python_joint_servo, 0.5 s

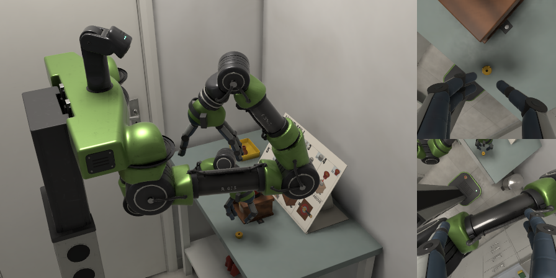R joints 14 81 134 -14 109 9, 245 -232 1385, 5 1 -100, 84 -54 4, 126, tips 0 -75 146, 12 74 147, -12 74 147. L joints -22 3 119 17 -89 156, 455 38 879, -4 5 -100, 63 -77 -7, 34, tips 0 26 146, 12 -25 147, -12 -25 147. Torso joints 589. Base. Camera -143 -1225 2103, 30 79 -54, 92 -38 -4
right.servo_j([0.244, 1.406, 2.335, -0.243, 1.910, 0.155])
right.gripper.move(0.126)
right.move_thumb(0.000, -0.075, 0.146)
right.move_index(0.012, 0.074, 0.147)
right.move_middle(-0.012, 0.074, 0.147)
left.servo_j([-0.389, 0.044, 2.083, 0.288, -1.555, 2.724])
left.gripper.move(0.034)
left.move_thumb(0.000, 0.026, 0.146)
left.move_index(0.012, -0.025, 0.147)
left.move_middle(-0.012, -0.025, 0.147)
torso.move(0.589)
base.move(0.000, 0.000, 0.000)

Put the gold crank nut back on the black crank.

left.servo_j([-0.387, -0.022, 1.976, 0.322, -1.394, 2.621])
